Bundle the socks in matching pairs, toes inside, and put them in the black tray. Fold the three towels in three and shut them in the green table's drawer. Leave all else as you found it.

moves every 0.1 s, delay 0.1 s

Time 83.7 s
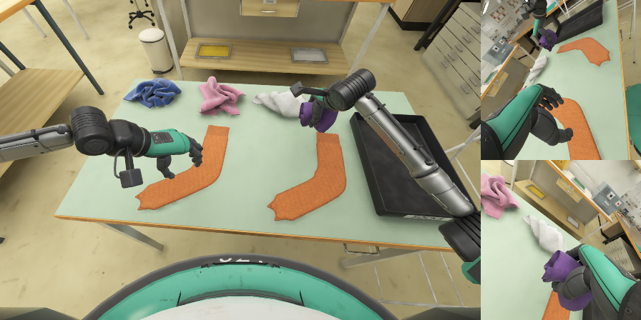C558 R559615357500600502513498599023t515528624i521565625m504565625r487561622l472562609e599582259 L464611312500600500417500444054t515488624i521419626m504419625r488419621l472417609e375543253 E500554

R539500500
R539499500
R539500500
R540500500
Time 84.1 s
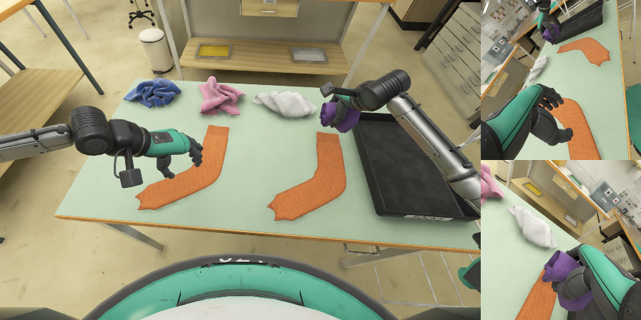C558 R575615357500600502513498599023t515528624i521565625m504565625r487561622l472562609e606578254 L464611312500600500417500444054t515488624i521419626m504419625r488419621l472417609e375543253 E500554

R539500500
R539499500
R539500500
R540500500
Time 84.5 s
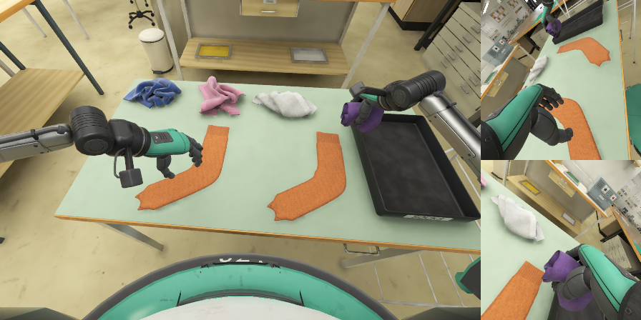C558 R592615357500600502513498599023t515528624i521565625m504565625r487561622l472562609e611574250 L464611312500600500417500444054t515488624i521419626m504419625r488419621l472417609e375543253 E500554

R540501500
R539501500
R539500500
R539502500
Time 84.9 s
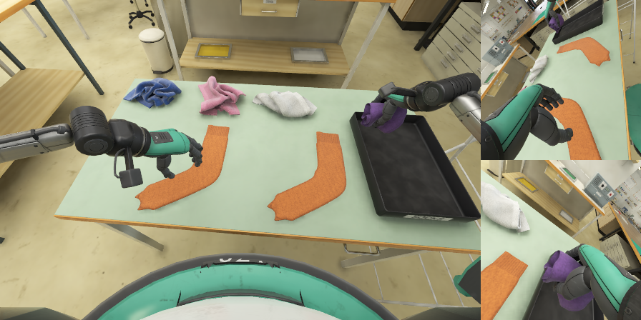C558 R606615357500600502513498599023t515528624i521565625m504565625r487561622l472562609e614571248 L464611312500600500417500444054t515488624i521419626m504419625r488419621l472417609e375543253 E500554

R538506500
R536512501
R532519501
R525526500
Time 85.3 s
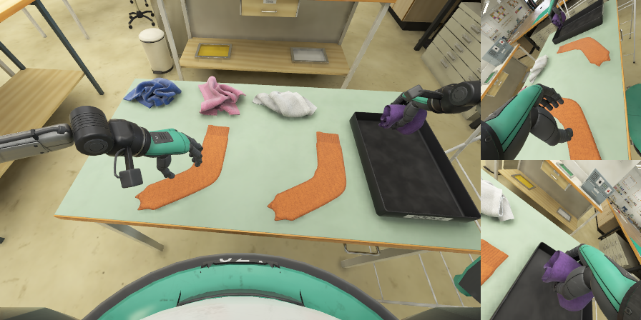C558 R624619358500600502513498599023t515528624i521565625m504565625r487561622l472562609e615569249 L464611312500600500417500444054t515488624i521419626m504419625r488419621l472417609e375543254 E500554

R517531500
R509532500
R503531500
R500526500
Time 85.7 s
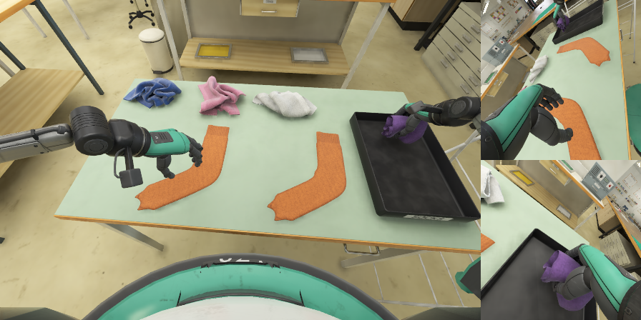C558 R630632358500600502513498599023t515528624i521565625m504565625r487561622l472562609e611573251 L464611312500600500417500444054t515488624i521419626m504419625r488419621l472417609e375543253 E500554

R500521500
R500512499
hold
hold
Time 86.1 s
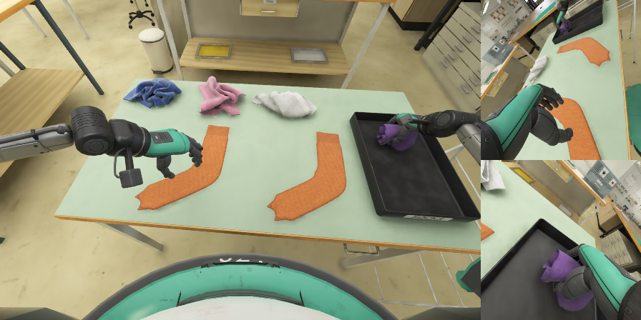C558 R630639357500600502513498599023t515528624i521565625m504565625r487561622l472562609e610575252 L464611312500600500417500444054t515488624i521419626m504419625r488419621l472417609e375543253 E500554

hold
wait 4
R499500499
hold
R500500500
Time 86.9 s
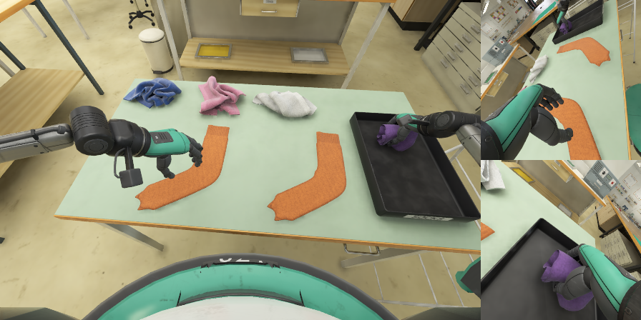C558 R630639357500600502513498599023t515528624i521565625m504565625r487561622l472562609e610575252 L464611312500600500417500444054t515488624i521419626m504419625r488419621l472417609e375543253 E500554

hold
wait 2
Rt500498500i500503501m500503501r500503500l500503501
Rt500486502i500515503m500515502r500517502l499513501
Rt500473501i500528501m500526501r500532501l498529499
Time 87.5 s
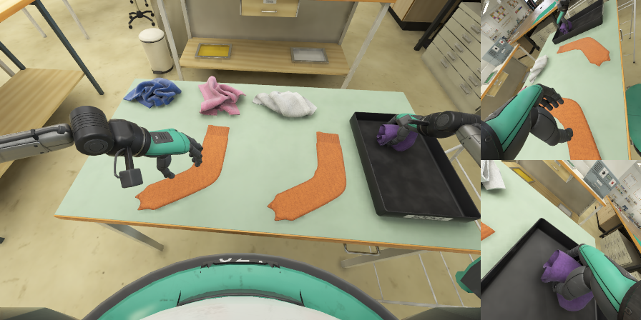C558 R630639357500600502513498599026t515526624i521567626m504567625r487563622l472564610e610575252 L464611312500600500417500444054t515488624i521419626m504419625r488419621l472417609e375543253 E500554

Rt500472499i500528499m500528499r501527500l500531496
Rt500481498i500521497l500518496
Ri500509498m500509499r500510498l502509496
Ri500502500
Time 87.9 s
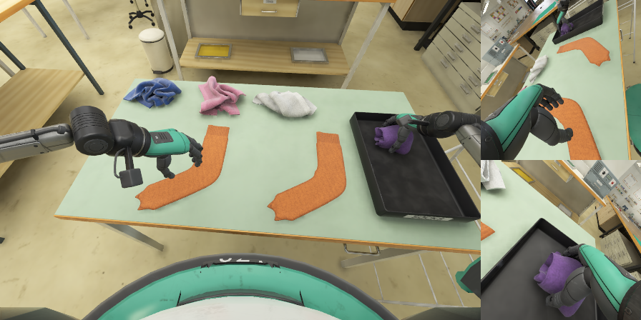C558 R630639357500600502513498599087t515496624i521600625m504597625r488594623l472594607e610575252 L464611312500600500417500444054t515488624i521419626m504419625r488419621l472417609e375543253 E500554

Ri500499500l500505498
hold
Ri500499500
hold
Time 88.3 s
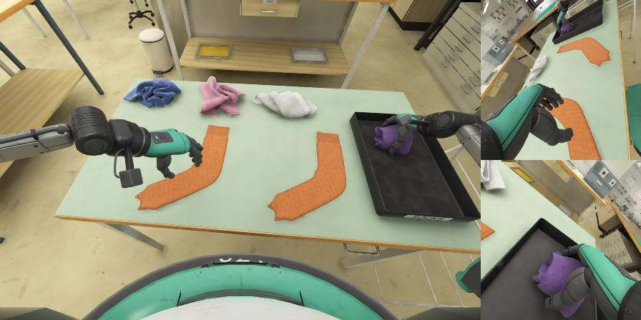C558 R630639357500600502513498599088t515495624i521598625m504598625r487599622l472599605e610575252 L464611312500600500417500444054t515488624i521419626m504419625r488419621l472417609e375543253 E500554

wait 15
R500497500
R500492500
R500487500
R500483499
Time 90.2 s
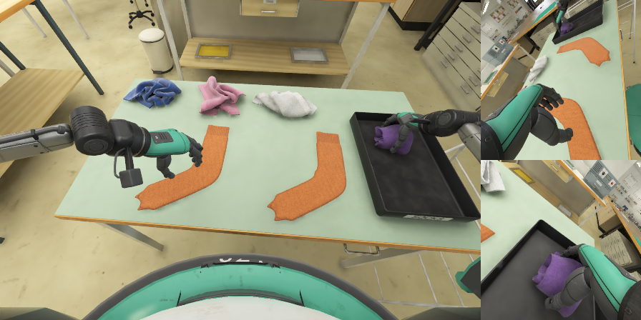C558 R630636357500600502513498599088t515495624i521598625m504598625r487599622l472599605e611574251 L464611312500600500417500444054t515488624i521419626m504419625r488419621l472417609e375543253 E500554

R500479500
R500477500
R500475500
R500475500e508488498
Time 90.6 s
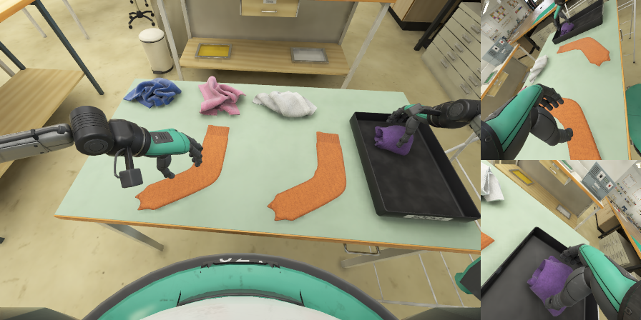C558 R630627357500600502513498599088t515495624i521598625m504598625r487599622l472599605e613571250 L464611312500600500417500444054t515488624i521419626m504419625r488419621l472417609e375543253 E500554

R500476500
R500477500
R500481500
R500485500
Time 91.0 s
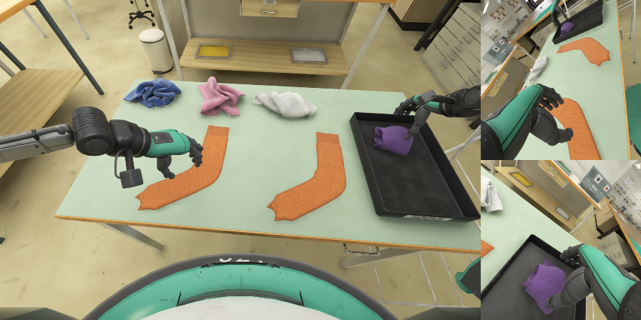C558 R630618357500600502513498599088t515495624i521598625m504598625r487599622l472599605e616567249 L464612312500600500417500444054t515488624i521419626m504419625r488419621l472417609e375543254 E500554

R500490500
R500495499
hold
hold
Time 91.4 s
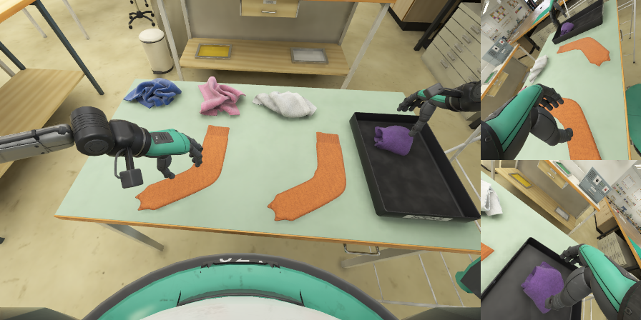C558 R630616357500600502513498599088t515495624i521598625m504598625r487599622l472599605e617566249 L464612312500600500417500444054t515488624i521419626m504419625r488419621l472417609e375543254 E500554

hold
R494500501t500507500i500494500m500495500r500495500l500496502 L507500498500501500500t500494500i500505500m500505500r500505500l500504500
R487500500t500512500i500488500m500489500r500489500l501491504 L516500497
R481500500499499500500t500513500i500488500m500488500r500488500l501490504 L524501495500502500500t500499500i500501500m500501500l500504500
R479500500t500512500i500488500m500488500r500488500l500489502 L528501494500502500500t501491499i500505499m500502499r500502500l500502500
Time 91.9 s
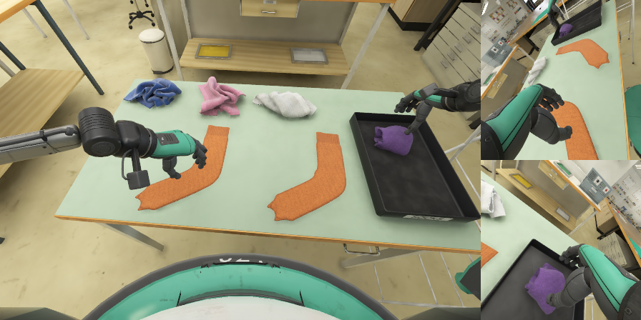C558 R625616357500600502513498599067t515506624i521588625m504589625r487589622l473591609e616567248 L470612311500600500416500445045t515483624i521423626m504423625r488423621l472421609e377545257 E500554

R474501500t500512500i500488500m500488500r500488500l500488501 L533502493500502500500t500499500i500502500m500502500e514510525
R472502500t500504500i500498500m500499500r500494500l500494500 L536502493500502500500t500494500i500504500
R471502500t501516498i500492499m500496499r500495500l500496499 L537503493500503500500t499502500i500499500
R471502500t500501500i500497500m500496500r500497500 L537505493500503500500t500502500i500499500
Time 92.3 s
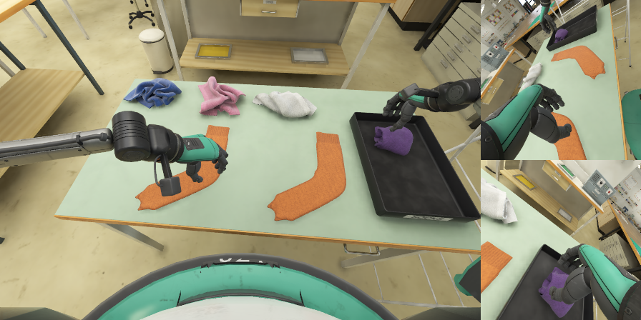C558 R614616357500600501512499599048t515517624i521579625m504581625r487579622l473580609e615569248 L484613308500600500414499448038t515479624i521426625m504425625r488424621l472422609e384550268 E500554

R470503500t500501500m500495500l500498500 L537506493500503500500
R470504501499499500500t500503500i500498500m500499500 L537507492500503500500
R471504501t501518497i500491499m500497499 L536507492501503500500
R471505501t500499500i500501500m500499500 L536509492501503499500e528515520
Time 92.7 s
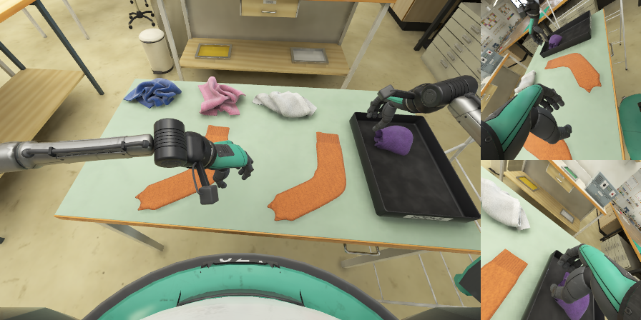C558 R602618358500600500512500599034t516525623i521572625m504576625r487576622l473578609e613572249 L500616304499600500412499452042t515481624i521425625m504425625r488424621l472422609e395558278 E500554

R471506501i500503500 L536510493500503499500
R471508501 L536510493500503500500
R473510502500499500500 L536511493500503500500
R475514502 L535513493501503500500
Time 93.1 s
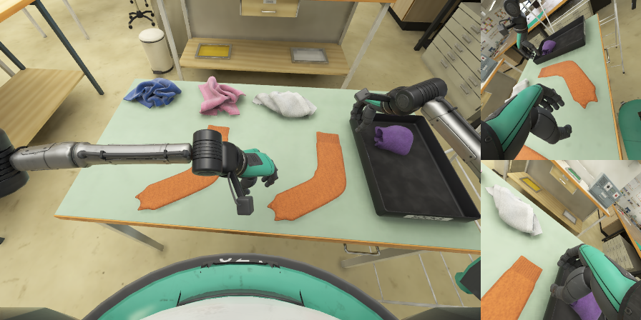C558 R590621358500600500511500599041t515519624i521575625m504576625r487576622l473578609e609576252 L515620301500600499410499456042t515482624i521425625m504425625r488424621l472422609e408564285 E500554

R478519501 L533517494
R481522501 L530520494
R484522501 L525522495500500499500
R487520501 L521522496e521512501
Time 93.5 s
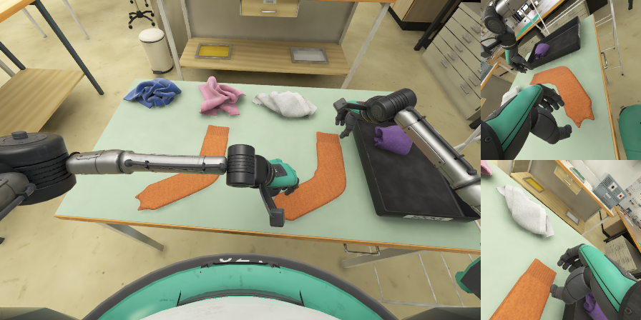C558 R582630359500600500511500599042t515519624i521575625m504576625r487576622l473578609e604581253 L527628299499600500410499457042t515482624i521425625m504425625r488424621l472422609e420571287 E500554

R490517500 L516520497
R493514500 L512516498
R495511500 L507513498
R498510500 L502511499
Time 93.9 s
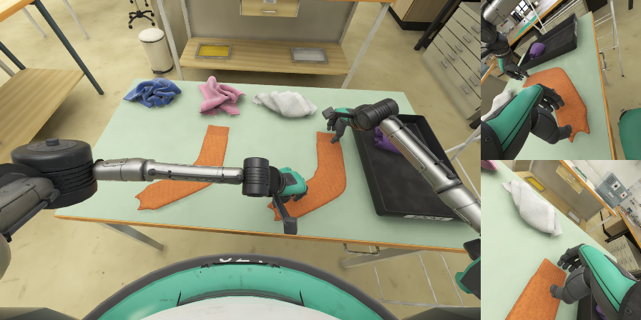C558 R578636359500600500511500599042t515519624i521575625m504576625r487576622l473578609e601583253 L533635298500600500410500457042t515482624i521425625m504425625r488424621l472422609e426574287 E500554

R500509500 L500510500
R500509500 L499509500
R500510500 L500509500
R500509500 L500509500
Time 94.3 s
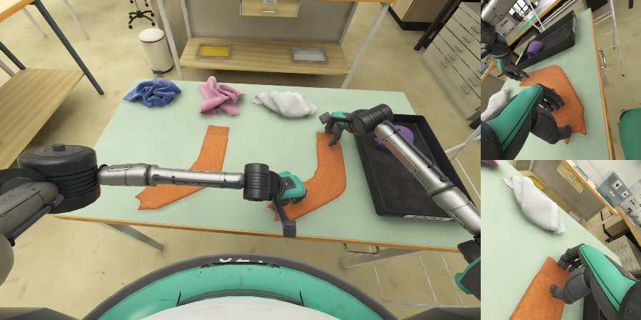C558 R579640359500600500511500599042t515519624i521575625m504576625r487576622l473578609e600584253 L533639298500600500410500457042t515482624i521425625m504425625r488424621l472422609e426576286 E500554

R500505500 L500506500
hold
Ri500500501 Lm500498500
Rt500499501 Lm500498501
Rt500502500i500498500m500498500r500497500l500499500 Lt500498501i500502501m500502501r500502500l500502500
R500503498t500504500i500495500m500496500r500495500l500496500 L500503500t500496500i500504500m500504500r500505500l500504500
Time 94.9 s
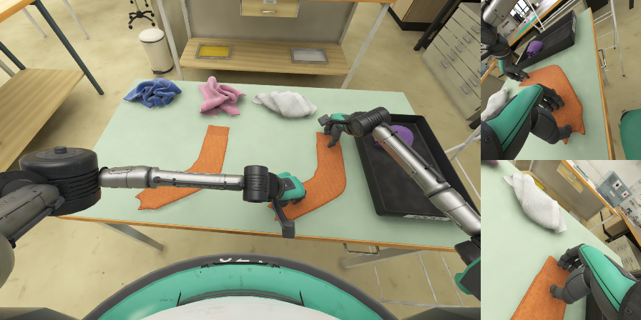C558 R579641360500600501511499599041t515519624i521575626m504575625r487576622l473578609e600585254 L533640298501600500410501457041t515482624i521426625m504426625r488424621l472422609e426577286 E500554

R500503497t500505500i500494500m500496500r500495500 L501504501t500495500i500505500m500504500l500504500
R500503496m500496500r500495500l500496500 L502504501t500495500i500506500m500505500r500505500l500504500
R500503496t500504500i500495500m500496500r500494500l500496500 L502503501t500496500r500504500l501505500
R500503496t500504500i500494500m500496500r500494500l500496500 L502503502t500496500i500505500m500504500r500505500l501505500
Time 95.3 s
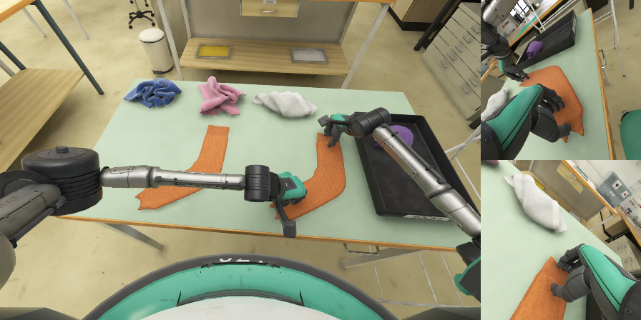C558 R578641359500600501511499599032t515523624i521569626m504570625r487570622l473574609e600585253 L534640299501600500410501457031t515477624i521431625m504431625r488430621l472427609e428577286 E500554

R501503496t500504500i500494500m500496500r500494500l500496500 L501504502t500495500i501505500m500504500r500504500l500505500
R501503496t500504500i500494500m500496500r500494500l500495500 L501504502t500495500i501505500m500504500r500504500l500505500
R500503496t500504500i500494500m500496501r500494500l500495500 L501503501t500495500i500505500m500504501r500504500l500505500
R500503496t500504500i500494500m500496501r500494500l500494500 L502503501t500495500i500505500m500504501r500504500l500506500
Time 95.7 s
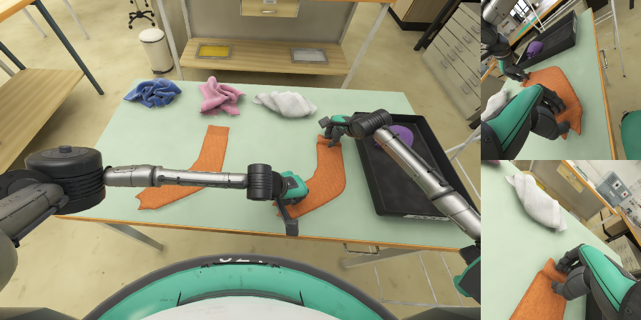C558 R578641357500600501511499599021t515528624i521563626m504565625r487562622l472568610e601585252 L535640299501600500410501457021t515472625i521436625m504436625r488435621l472433609e429577286 E500554

R500503496t500504500i500494500m500495500r500494500l500494500 L502503501t500495500i500505500m500504500r500504500l500506500
R500503496t500504500i500494500m500495500r500494500l500494500 L502503502t500495500i500505500m500505500r500505500l500506500
R500503495t500504500i500493500m500495500r500494500l500494500 L502503502t500495500i500505500m500505500l500506500
R500503495t500505500i500493499m500495500r500494500l500494500 Lt500495500i500505500m500504500r500505500l500506500
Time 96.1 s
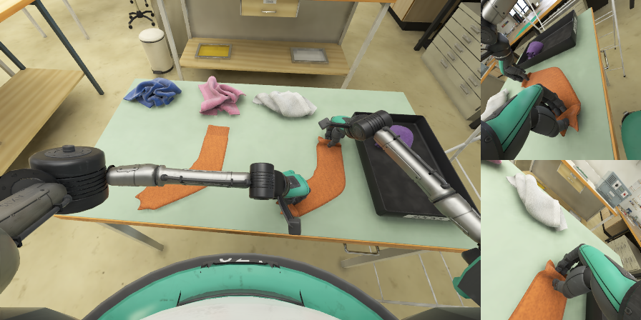C558 R578641356500600501511499599010t515532624i521556626m504559625r487555622l472561610e602585250 L536640300501600500410501457009t515466625i521443625m504442625r488441621l472441610e430577287 E500554

R500503495t500505500i500493498m500495500r500494500l500494500 L501503501t500494500i500505500m500505500r500505500l500506500
R500503496t500505500i500494498m500495500r500495499l500494500 L502503502t500494500i500505500m500504500r500505500l500506500
R500503496t500505500m500495500l501494500 L502503502t500493499i500505499m500505500r500505500l500506500
Rt500506500i500499500m500495500l501495500 Lt500494499i500506499m500505500r500505500
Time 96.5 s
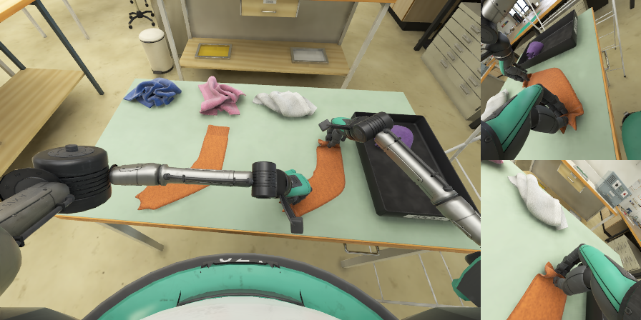C558 R578641355500600501511499599001t515536625i521551626m504553625r487548622l472553610e602585249 L538640300501600500410500457001t515463626i521448626m504447625r488447622l472448610e431577287 E500554

Rt500507500m500495500 Lt500496499m500505500r500505500
Rt501510497i499494498m500497499 Lt501487496m500502498r500504500
Rt503526489i498484494m500493496 Lt503471488i498513494m501506496
Rt505539479i497476489m501488493 Lt505458479i497520490m501510494
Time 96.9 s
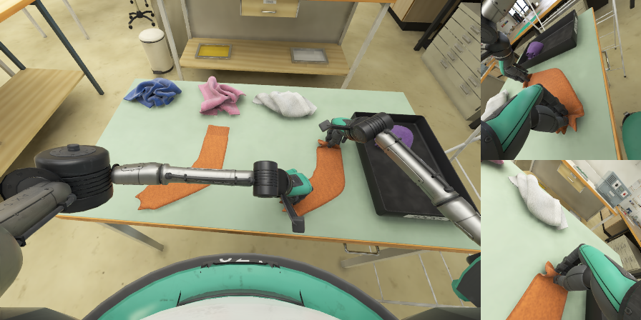C558 R578640354500600501511499599000t515538626i521552626m504551626r487547621l473549610e602585249 L538640301500600500410500457000t515463626i522449626m504449625r488452622l472451610e431577287 E500554

Rt506542476i497474487m501487493 Lt506455475i497523488m501512494
hold
hold
Rm499488493
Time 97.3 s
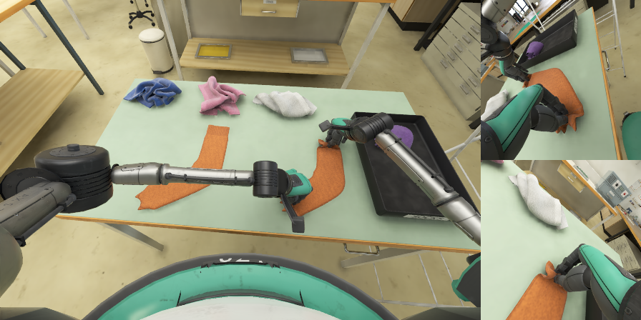C558 R578641354500600501511499599000t515540625i522551626m507550626r487547621l473549610e602585249 L538640301500600500410500457000t515462625i522449626m504449625r488453622l472451610e431577287 E500554

hold
hold
hold
Rt506541476
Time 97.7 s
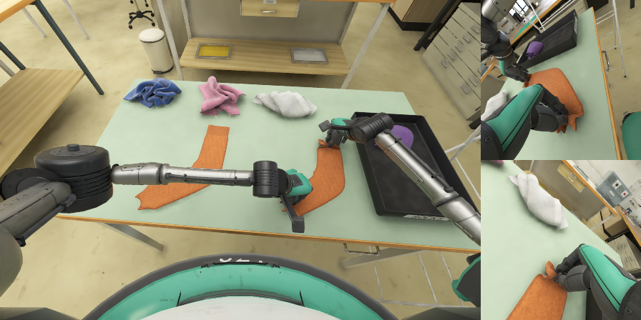C558 R578641354500600501511499599000t514540625i522551626m503549625r487547621l473549610e602585249 L538640301500600500410500457000t515462625i522449626m505449626r488453622l472451610e431577287 E500554

R501501500 L500501500
R500495500 L499496500
R500488500 L499489500
R499481500e507492502 L499481501
R498476499 L498476500
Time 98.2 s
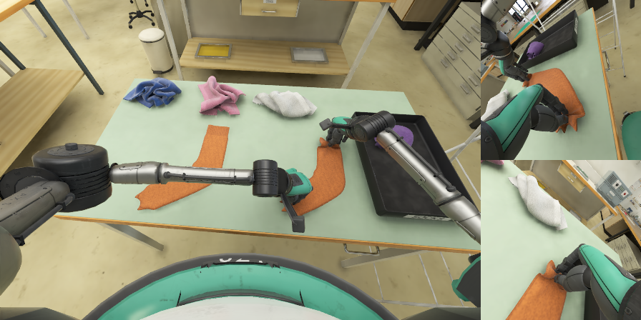C558 R578637354500600500511500599000t514540625i522551626m502549625r487547621l473549610e604583249 L537637300500600500410500457000t515462625i522449626m505449626r488453622l472451610e430575288 E500554

R496472500 L496472500e495486508
R494471500 L494471500
R493471501 L492472501
R490473501 L490473500
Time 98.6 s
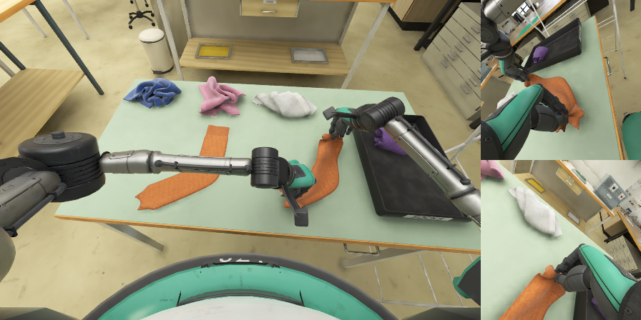C558 R576626354500600500511499599000t514540625i522551626m502549625r487547621l473549610e606580251 L535626301500600500410500457000t515462625i522449626m505449626r488453622l472451610e427570290 E500554

R486473501 L487473501
R484475501 L485475501
R484478501 L484478502
R485482501 L485482501
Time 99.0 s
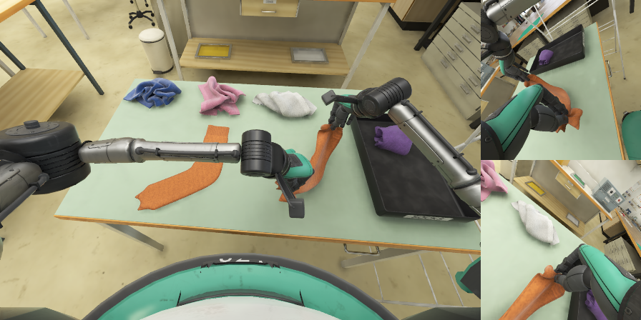C558 R570616355500600500511500599000t514540625i522551626m502549625r487547621l473549610e604580254 L530615301500600500410500457000t515462625i522449626m505449626r488453622l472451610e421565291 E500554

R487486501 L488486501
R490490501 L491490501
L495495500
R499498500
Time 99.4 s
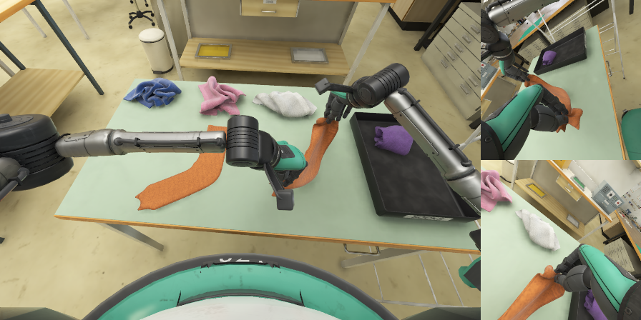C558 R566610355500600500511500599000t514540625i522551626m502549625r487547621l473549610e603580257 L525610302500600500410500457000t515462625i522449626m505449626r488453622l472451610e417563291 E500554

hold
hold
hold
hold
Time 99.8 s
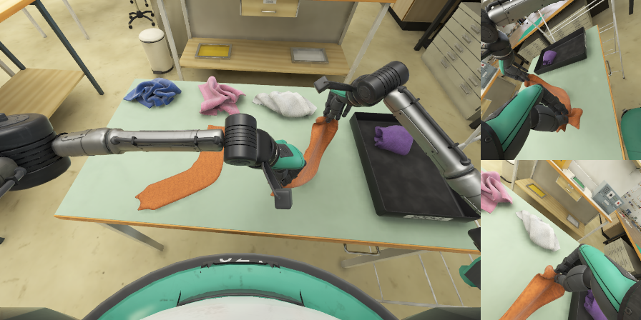C558 R565610355500600500511500599000t514540625i522551626m502549625r487547621l473549610e603580257 L525610301500600500410500457000t515462625i522449626m505449626r488453622l472451610e417563291 E500554

hold
hold
hold
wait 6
R492499498 L492498498
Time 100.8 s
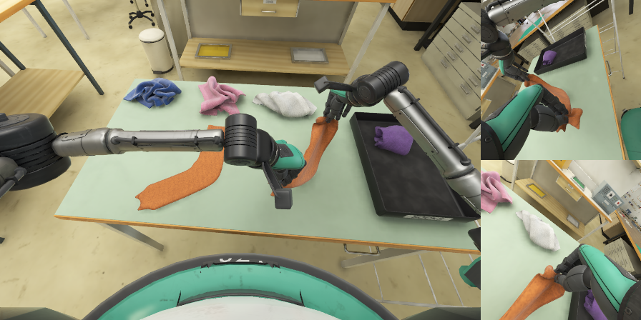C558 R566610355500600500511500599000t514540625i522551626m502549625r487547621l473549610e603580257 L525610301500600500410500457000t515462625i522449626m505449626r488453622l472451610e417563291 E500554

R483497496 L484497496
R474495495 L476496494e477492492
R469494495 L471495493
R465495494 L466494493
